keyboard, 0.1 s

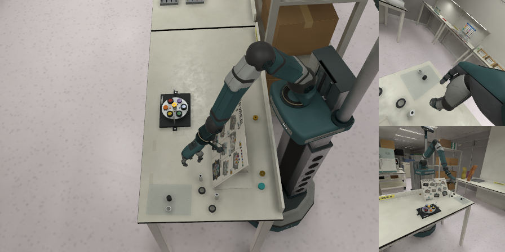R -67 1443 690, 2 100 -9, -95 -1 -32, 29, tips 15 17 124, 15 77 126, 7 44 74. Base. Camera 2565, -5 85 52, 100 6 0

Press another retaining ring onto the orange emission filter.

> d4 f22 s5 k1 e1
